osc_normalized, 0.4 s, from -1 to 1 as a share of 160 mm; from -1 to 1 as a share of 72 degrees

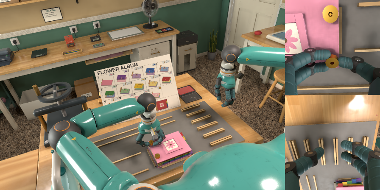R 430 -292 1029, 1 1 -100, -100 1 -1, 30, tips 0 -24 145, 12 23 146, -12 23 147. L 406 81 941, 0 -1 -100, 11 99 0, 11, tips 0 16 129, 12 -11 130, -12 -13 130. Base. Camera -157 262 1638, 78 -23 -59, -35 -93 -10

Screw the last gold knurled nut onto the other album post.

[0.000, 0.000, 0.000, 0.000, 0.000, 0.000, 0.53, 0.000, 0.000, 0.000, 0.000, 0.000, 0.000, 0.000, 0.000, 0.000, -0.003, 0.000, -0.010, 0.000, 0.000, 0.000, 1.00, 0.000, 0.000, 0.000, 0.000, 0.000, 0.000, 0.000, 0.000, 0.000, 0.000, 0.000, 0.000]
